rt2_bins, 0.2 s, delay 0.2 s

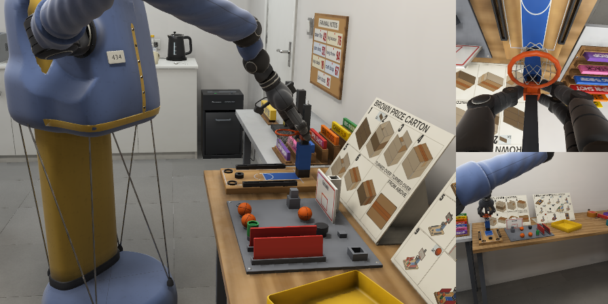R 783 76 154, 45 38 -81, -62 78 2, 24, tips 0 -24 176, 15 22 178, -15 22 178. Base. Camera 1294 -1224 534, -49 82 -31, 86 52 2

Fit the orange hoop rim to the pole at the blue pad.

0 128 128 126 128 128 128 239 128 128 128 128 128 128 128 128 128 128 128 128
